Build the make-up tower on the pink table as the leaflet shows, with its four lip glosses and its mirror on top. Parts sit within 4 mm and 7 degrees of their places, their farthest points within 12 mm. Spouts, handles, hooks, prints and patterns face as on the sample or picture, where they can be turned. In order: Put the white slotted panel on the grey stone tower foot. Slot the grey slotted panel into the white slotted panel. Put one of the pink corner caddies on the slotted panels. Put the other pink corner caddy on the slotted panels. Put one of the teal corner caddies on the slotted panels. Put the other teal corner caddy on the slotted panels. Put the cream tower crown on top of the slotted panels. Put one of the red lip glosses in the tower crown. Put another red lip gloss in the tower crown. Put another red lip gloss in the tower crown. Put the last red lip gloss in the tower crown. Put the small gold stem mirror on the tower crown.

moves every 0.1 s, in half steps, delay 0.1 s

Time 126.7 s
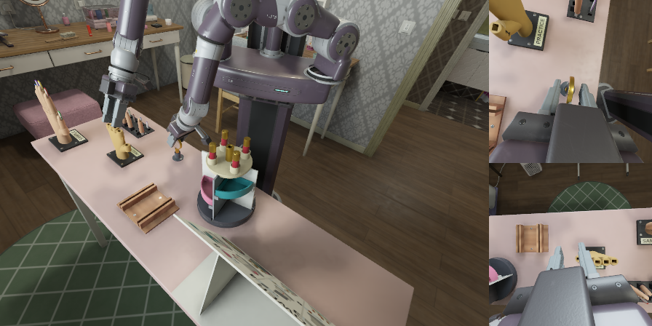C541 R409611407475587457414501551031e451498448 L447640430459585534564500577037e496527418

L502506499
hold
L502498501
L502498501500500500462
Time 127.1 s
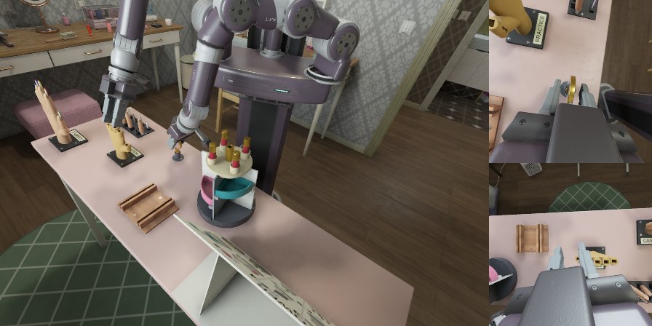C541 R409611407475587457414501551031e451498448 L447641430459585534564500577037e496529418

hold
hold
hold
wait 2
L502476501
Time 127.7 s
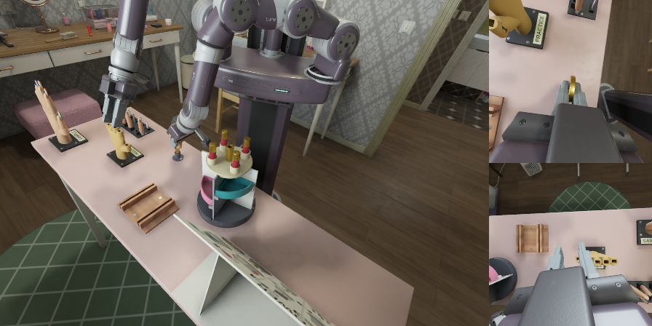C541 R409611407475587457414501551031e451498448 L447641430459585534564500577011e496529418

L502450501
L507428496500498500500
L515416487500494500500
L527412473500494500500
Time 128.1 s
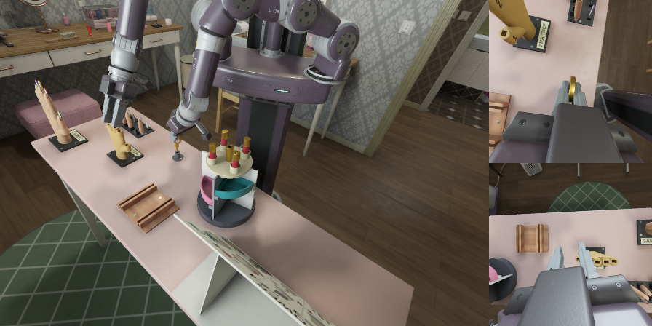C541 R409611407475587457414501551031e451498448 L447632430458585533563500578011e498520418

L540412460499494498500
L547414454499492498500
L548416452500492500500
L549420449500492500500
